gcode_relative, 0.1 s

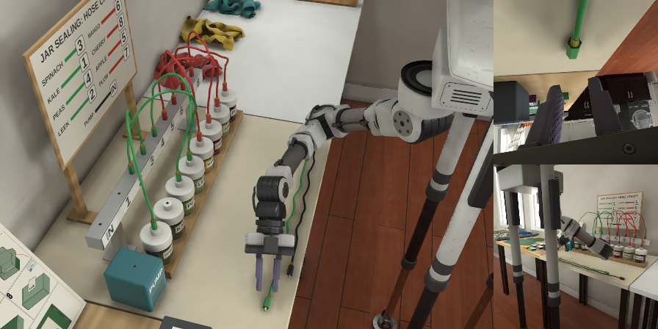R 511 330 860, -14 75 -64, -97 -25 -8, 26. Base. Camera 381 1006 1896, 19 -70 -69, -97 -26 0

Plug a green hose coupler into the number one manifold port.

G91 G1 X-0.2 Y0.7 Z-6.3 A1.0 B1.3 C-1.0 S26.4
